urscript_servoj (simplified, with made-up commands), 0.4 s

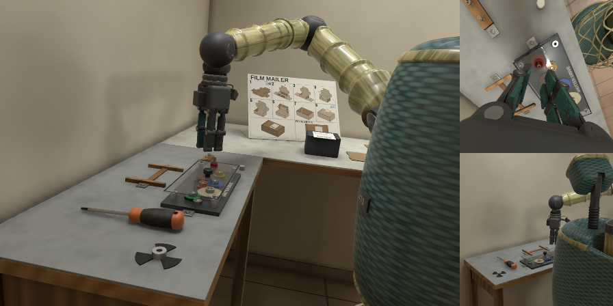R joints 146 59 44 133 -68 -76 24, 521 -259 96, 1 0 -100, -60 80 0, 27. Torso joints 450. Base. Camera 405 589 293, 7 -97 -25, -99 -9 9
servoj([2.5400, 1.0231, 0.7727, 2.3182, -1.1823, -1.3324, 0.4182])
rq_move(193)
set_torso([0.450])
set_base([0.000, 0.000, 0.0000])

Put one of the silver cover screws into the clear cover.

servoj([2.5282, 1.1770, 0.7864, 2.2677, -1.2433, -1.4677, -0.4126])
set_base([0.000, 0.000, -0.0002])
